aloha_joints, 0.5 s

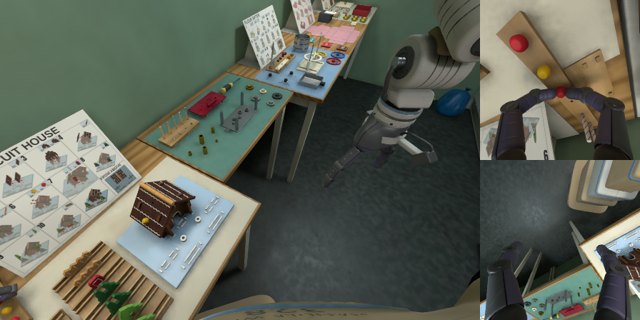R joints 134 53 -121 132 -77 22 68, 294 -330 312, 0 0 -100, -11 99 0, 123, tips 0 -70 146, 0 70 147. L joints 72 70 -121 80 -31 -4 27, 331 558 18, 20 5 -98, -25 97 0, 12, tips 0 16 129, 0 -13 130. Torso joints 658. Base. Camera 90 -19 672, 63 -17 -76, -26 -97 0
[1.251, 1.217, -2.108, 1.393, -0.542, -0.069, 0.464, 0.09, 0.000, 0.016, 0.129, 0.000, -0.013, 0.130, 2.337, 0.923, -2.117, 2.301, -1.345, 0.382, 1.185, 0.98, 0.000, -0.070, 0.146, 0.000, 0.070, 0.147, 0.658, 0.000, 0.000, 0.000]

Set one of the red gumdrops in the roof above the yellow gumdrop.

[1.384, 1.305, -2.053, 1.589, -0.701, -0.139, 0.461, 0.00, 0.000, 0.013, 0.128, 0.000, -0.007, 0.128, 2.337, 0.923, -2.117, 2.301, -1.345, 0.382, 1.185, 0.97, 0.000, -0.070, 0.146, 0.000, 0.070, 0.147, 0.658, 0.000, 0.000, 0.000]
